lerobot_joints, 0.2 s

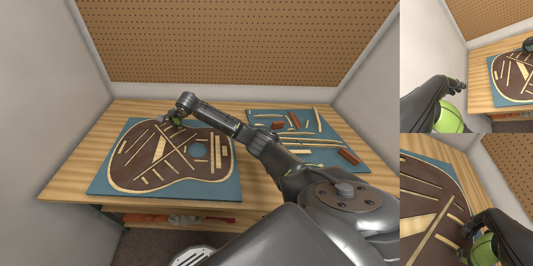R joints 51 31 -46 87 33 -75 28, 608 -196 934, 2 -8 -100, 99 14 1, 18, tips 15 30 124, 23 63 125, 6 63 125, -10 41 66, -21 39 60. L joints -2 118 36 109 121 -71 29, 390 283 1287, -5 -16 -99, -99 17 2, 96, tips 15 12 123, 21 -106 124, 4 -106 125, -13 -107 122, -28 -104 102. Torso joints 462. Base. Head -29 46. Camera 92 -38 1434, 61 -33 -72, -48 -88 0
{"right_j1.pos": 51.3, "right_j2.pos": 31.1, "right_j3.pos": -45.6, "right_j4.pos": 86.8, "right_j5.pos": 33.4, "right_j6.pos": -75.2, "right_j7.pos": 27.6, "right_grip.pos": 19, "right_thumb_x.pos": 15.1, "right_thumb_y.pos": 30.1, "right_thumb_z.pos": 124.0, "right_index_x.pos": 23.4, "right_index_y.pos": 63.3, "right_index_z.pos": 125.1, "right_middle_x.pos": 6.3, "right_middle_y.pos": 63.3, "right_middle_z.pos": 125.1, "right_ring_x.pos": -9.9, "right_ring_y.pos": 40.6, "right_ring_z.pos": 66.1, "right_little_x.pos": -21.4, "right_little_y.pos": 39.1, "right_little_z.pos": 59.7, "left_j1.pos": -2.2, "left_j2.pos": 118.2, "left_j3.pos": 35.5, "left_j4.pos": 109.5, "left_j5.pos": 121.0, "left_j6.pos": -71.0, "left_j7.pos": 29.1, "left_grip.pos": 100, "left_thumb_x.pos": 15.1, "left_thumb_y.pos": 12.0, "left_thumb_z.pos": 123.1, "left_index_x.pos": 21.1, "left_index_y.pos": -105.7, "left_index_z.pos": 124.2, "left_middle_x.pos": 4.0, "left_middle_y.pos": -106.2, "left_middle_z.pos": 125.3, "left_ring_x.pos": -12.5, "left_ring_y.pos": -106.9, "left_ring_z.pos": 121.6, "left_little_x.pos": -28.1, "left_little_y.pos": -104.4, "left_little_z.pos": 102.2, "t1.pos": 462.1, "forward.pos": 0.0, "left.pos": 0.0, "turn_left.pos": 0.0, "pan.pos": -28.6, "tilt.pos": 45.7}

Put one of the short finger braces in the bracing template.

{"right_j1.pos": 53.2, "right_j2.pos": 31.2, "right_j3.pos": -44.9, "right_j4.pos": 87.8, "right_j5.pos": 34.7, "right_j6.pos": -78.0, "right_j7.pos": 27.2, "right_grip.pos": 19, "right_thumb_x.pos": 15.3, "right_thumb_y.pos": 29.9, "right_thumb_z.pos": 123.8, "right_index_x.pos": 23.4, "right_index_y.pos": 63.1, "right_index_z.pos": 125.0, "right_middle_x.pos": 6.2, "right_middle_y.pos": 62.8, "right_middle_z.pos": 125.1, "right_ring_x.pos": -10.0, "right_ring_y.pos": 40.6, "right_ring_z.pos": 66.2, "right_little_x.pos": -20.4, "right_little_y.pos": 38.9, "right_little_z.pos": 59.3, "left_j1.pos": -2.2, "left_j2.pos": 118.2, "left_j3.pos": 35.5, "left_j4.pos": 109.5, "left_j5.pos": 121.0, "left_j6.pos": -71.0, "left_j7.pos": 29.1, "left_grip.pos": 100, "left_thumb_x.pos": 15.0, "left_thumb_y.pos": 12.0, "left_thumb_z.pos": 123.1, "left_index_x.pos": 21.1, "left_index_y.pos": -105.6, "left_index_z.pos": 124.2, "left_middle_x.pos": 4.0, "left_middle_y.pos": -106.2, "left_middle_z.pos": 125.3, "left_ring_x.pos": -12.6, "left_ring_y.pos": -106.9, "left_ring_z.pos": 121.5, "left_little_x.pos": -28.1, "left_little_y.pos": -104.4, "left_little_z.pos": 102.2, "t1.pos": 462.1, "forward.pos": 0.0, "left.pos": 0.0, "turn_left.pos": 0.0, "pan.pos": -28.5, "tilt.pos": 45.7}
